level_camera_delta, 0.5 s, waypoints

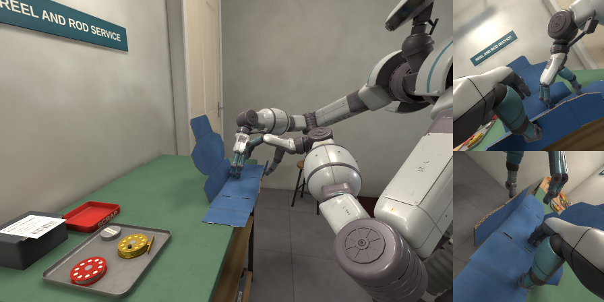R 54 369 997, -16 99 2, -26 -2 -97, 89, tips 19 2 153, 29 112 154, 6 111 154. L 115 282 870, -60 77 22, 73 64 -26, 81, tips 23 5 152, 30 -96 155, 6 -96 154. Base. Camera 1211, 0 27 96, 100 1 0

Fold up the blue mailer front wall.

R499523502499500499497t502504501i501500501m500500500 L490469437484526474520t499497501i500478500m500477500 B500500500
